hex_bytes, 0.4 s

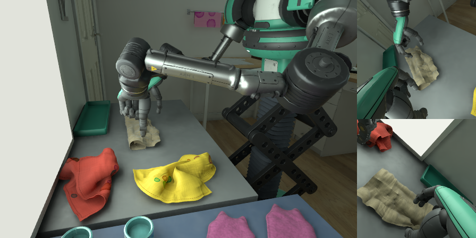R -100 291 746, 11 99 5, -96 11 -27, 55, tips 15 16 124, 23 85 126, 7 86 125, -10 40 65, -21 39 59. L -93 253 536, 1 100 0, 24 0 -97, 25, tips 15 -19 124, 15 -74 125, 6 -43 74, -10 -40 66, -21 -39 59. Base. Camera 1089, 1 39 92, 100 -2 0

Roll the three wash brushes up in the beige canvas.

85B7508788E88157FC6FD8007F68008007F88038037F1801800800800800800800800800800800800800BD4800800800800800800800800800800800800800800800800800800
